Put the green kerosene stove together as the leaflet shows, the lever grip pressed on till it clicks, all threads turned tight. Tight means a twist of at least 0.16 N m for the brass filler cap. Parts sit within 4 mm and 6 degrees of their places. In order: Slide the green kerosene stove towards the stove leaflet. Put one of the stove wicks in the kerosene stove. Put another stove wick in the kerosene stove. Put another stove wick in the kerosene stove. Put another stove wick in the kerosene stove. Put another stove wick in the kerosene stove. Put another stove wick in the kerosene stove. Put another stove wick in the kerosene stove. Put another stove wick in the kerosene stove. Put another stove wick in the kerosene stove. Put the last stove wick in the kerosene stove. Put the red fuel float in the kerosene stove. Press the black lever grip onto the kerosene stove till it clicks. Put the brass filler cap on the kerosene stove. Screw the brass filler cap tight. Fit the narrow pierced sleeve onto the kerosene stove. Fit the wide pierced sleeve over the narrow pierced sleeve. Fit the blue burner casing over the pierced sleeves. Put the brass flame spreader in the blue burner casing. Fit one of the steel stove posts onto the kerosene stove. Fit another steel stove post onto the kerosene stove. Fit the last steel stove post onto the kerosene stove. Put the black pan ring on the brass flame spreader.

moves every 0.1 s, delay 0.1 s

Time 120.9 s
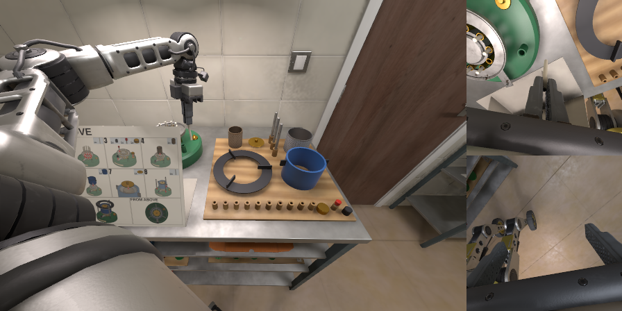C541 R606568222500600500584500446110e604541156 L453566373488599488569499427006e414519324 E533541

L453497523500509501500
L456499522500507500500
L465504518500504500500e498498498
L475508513
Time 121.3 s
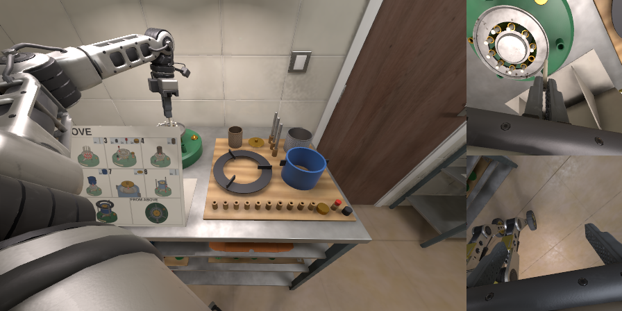C541 R606568222500600500584500446110e604541156 L437565381487599489561499421006e412520323 E533541

L487506507
hold
hold
hold
hold
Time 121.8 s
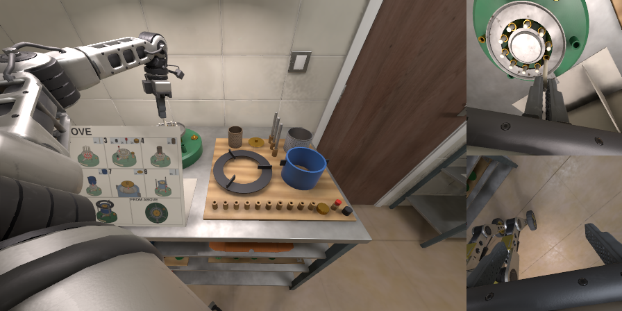C541 R606568222500600500584500446110e604541156 L432567384486598489561500421006e412520323 E533541

hold
L501499500
hold
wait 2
L500506499501501500500
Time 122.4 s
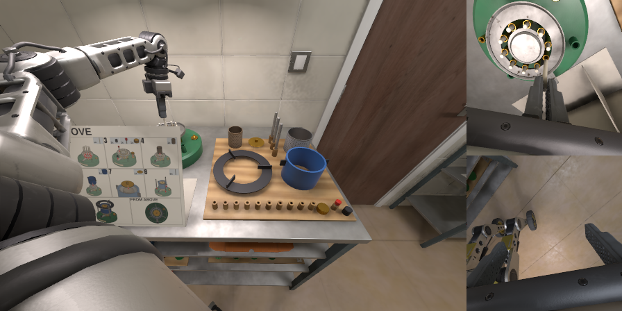C541 R606568222500600500584500446110e604541156 L432567384486598489561500421006e412519323 E533541

L500513499502501500500
L499519499
L500522500
L500528500
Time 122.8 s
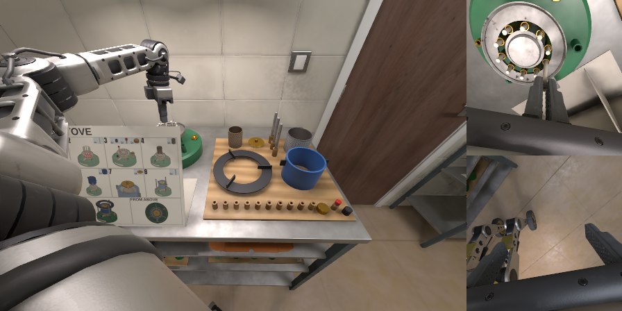C541 R606568222500600500584500446110e604541156 L432573383486599491560501420006e410521322 E533541

L500532500
L500528500
L500519500
L500509500
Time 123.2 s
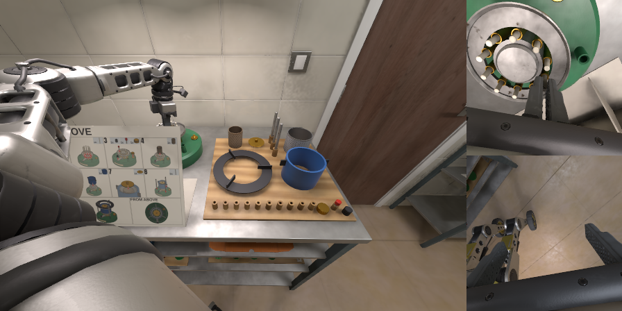C541 R606568222500600500584500446110e604541156 L432584383486599491560501420006e410525323 E533541

hold
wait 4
L500500501
hold
hold
